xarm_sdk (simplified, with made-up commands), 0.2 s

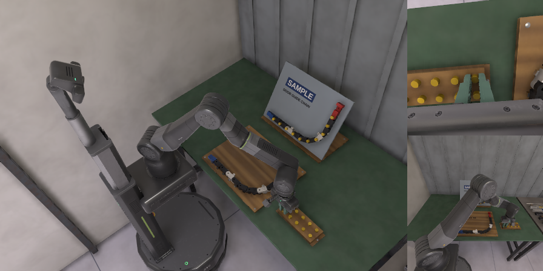R 322 -549 35, 0 0 -100, 1 100 0, 13. Base. Camera -204 -1047 1393, 29 59 -76, 80 -59 -15
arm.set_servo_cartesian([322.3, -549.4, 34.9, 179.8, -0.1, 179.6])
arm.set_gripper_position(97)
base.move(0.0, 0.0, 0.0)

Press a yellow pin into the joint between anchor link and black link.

arm.set_servo_cartesian([321.9, -549.5, 39.9, 179.9, -0.1, 179.6])
arm.set_gripper_position(53)
